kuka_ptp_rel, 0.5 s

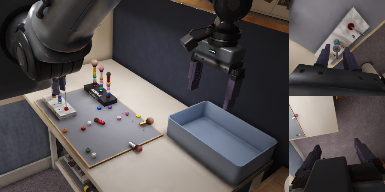R joints 2 132 6 126 -68 38 135, 344 -409 485, 0 0 -100, 0 -100 0, 94. L joints 82 76 -120 112 -56 -15 -118, 323 421 111, -1 0 -100, -87 -50 1, 38. Torso joints 687. Base. Camera -151 -746 792, 57 66 -49, 78 -62 7

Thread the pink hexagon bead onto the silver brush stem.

R: PTP_REL {A1 0.03, A2 0.03, A3 -0.02, A4 -0.03, A5 -0.02, A6 0.03, A7 -0.05}
L: PTP_REL {A1 5.00, A2 -9.36, A3 6.94, A4 2.96, A5 -11.52, A6 3.60, A7 14.36}
